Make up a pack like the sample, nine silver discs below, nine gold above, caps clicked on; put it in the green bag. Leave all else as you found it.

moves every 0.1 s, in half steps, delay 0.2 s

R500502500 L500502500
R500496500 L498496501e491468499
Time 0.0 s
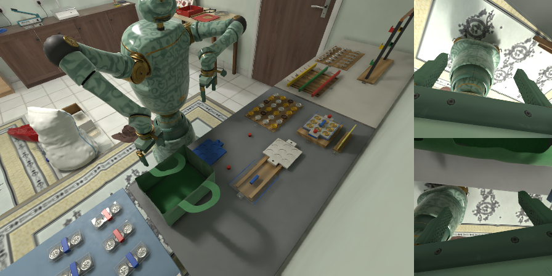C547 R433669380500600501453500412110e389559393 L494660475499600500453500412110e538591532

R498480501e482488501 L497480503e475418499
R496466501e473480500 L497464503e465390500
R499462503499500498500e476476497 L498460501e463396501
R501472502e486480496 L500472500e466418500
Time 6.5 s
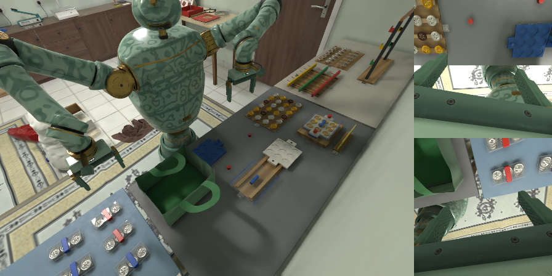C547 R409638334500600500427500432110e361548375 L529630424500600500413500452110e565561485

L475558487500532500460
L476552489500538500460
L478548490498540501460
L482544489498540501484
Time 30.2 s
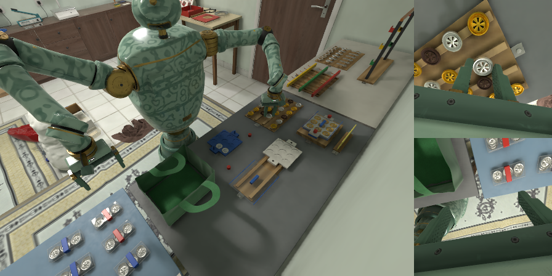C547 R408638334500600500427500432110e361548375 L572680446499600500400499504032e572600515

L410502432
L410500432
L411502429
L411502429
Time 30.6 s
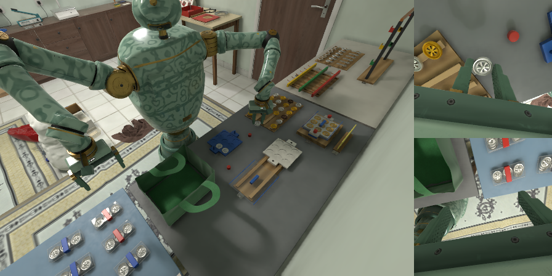C547 R409638334500600500427500432110e361548375 L553679431499600500400499504032e575600496

L412502431
L412502431
L412502433
L418504437
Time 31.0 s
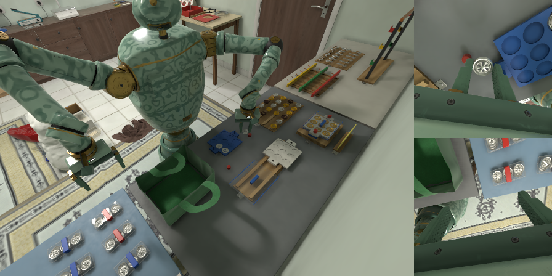C547 R409638334500600500427500432110e361548375 L534679416499600500400499504032e572600474

L437508451
L458510467
L481508485
L494504495
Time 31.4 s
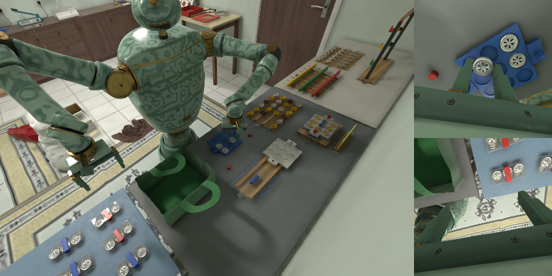C547 R408638334500600501427500432110e361548375 L520681405499600500400499504032e565602458

hold
hold
L500522500
L500540500
L500540500
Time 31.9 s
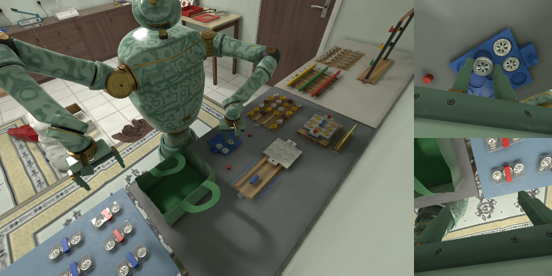C547 R409638334500600501427500432110e361548375 L519681405499600500400499504032e565602457

L500528500
L500516500
L501510502
hold
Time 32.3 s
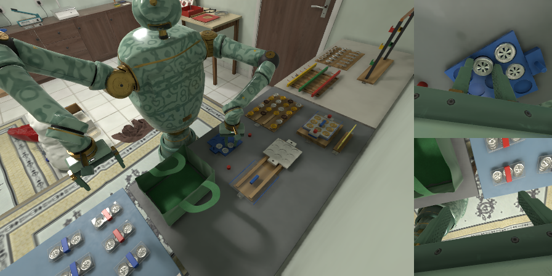C547 R409638334500600501427500432110e361548375 L519688405499600500400499504032e564607457

hold
hold
L500502500500502500505
hold
hold
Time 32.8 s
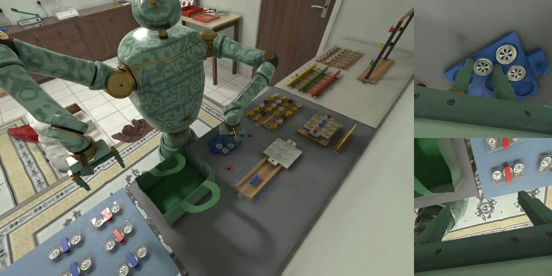C547 R408638334500600501427500432110e361548375 L519689405499600500400499504032e564607457

hold
L503488503
L509462508
L533450519
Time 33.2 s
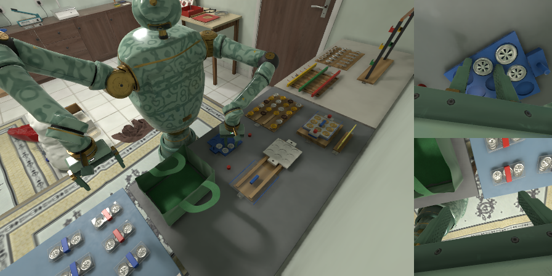C547 R409638334500600501427500432110e361548375 L519688405499600500400499505037e564607457

L566462536
L591480551500498500503
L602494559
L602500559
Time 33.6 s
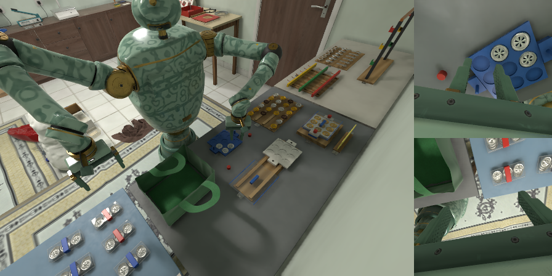C547 R408638334500600501427500432110e361548375 L532680411499600500400499504040e570601469

L602502559
L602502559
L604502558
L604502558
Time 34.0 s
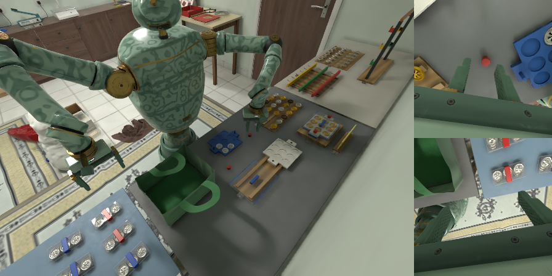C547 R409638334500600501427500432110e361548375 L554679424499600499400499504040e575601490

L601502557
L601502555
L599504555
L584506549e494496535
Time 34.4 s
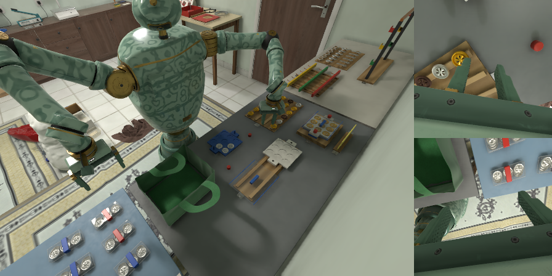C547 R409638334500600501427500432110e361548375 L575679435499600499400499504040e574601505

L561510536
L536510520
L515508508
hold
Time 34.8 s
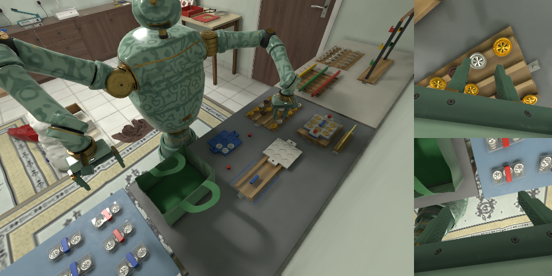C547 R409638334500600501427500432110e361548375 L589681443499600500400499504040e573601510

hold
hold
hold
L501516502
L501528502
